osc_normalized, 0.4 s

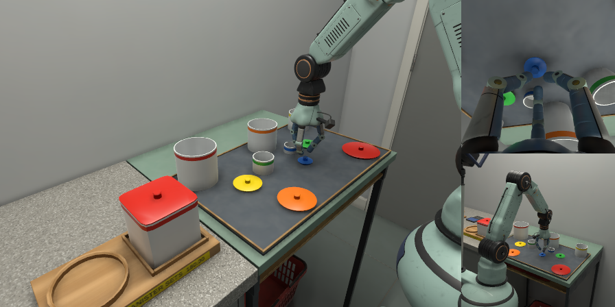R 417 -36 968, 1 0 -100, 69 73 0, 21, tips 0 -19 146, 16 9 146, -16 9 147. Base. Camera -29 671 1393, 65 -59 -48, -68 -73 -3

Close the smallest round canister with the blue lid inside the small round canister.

[-0.040, -0.018, -0.120, 0.000, 0.000, 0.000, 0.69, 0.000, 0.000, 0.000, 0.000, 0.000, 0.000, 0.000, 0.000, 0.000, 0.000, 0.000, 0.000]
